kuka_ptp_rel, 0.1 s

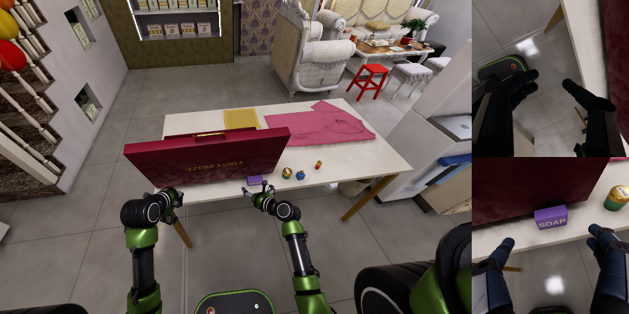R joints 0 -13 110 51 -54 58, 560 -156 84, 80 -2 -60, -6 -100 -5, 116, tips 0 -67 145, 12 66 147, -12 66 147. L joints 0 -11 137 16 -79 158, 445 190 173, 17 0 -99, 89 -42 15, 37, tips 0 28 145, 12 -26 147, -12 -27 146. Torso joints 644. Base. Head -6 49. Camera 110 -8 847, 66 -7 -75, -10 -100 0

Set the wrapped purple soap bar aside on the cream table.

R: PTP_REL {A1 0.18, A2 0.17, A3 -0.67, A4 0.66, A5 -0.12, A6 -1.98}
R: GRIP(116.4)
L: PTP_REL {A1 0.00, A2 -0.04, A3 0.05, A4 0.00, A5 0.00, A6 0.00}
L: GRIP(37.5)
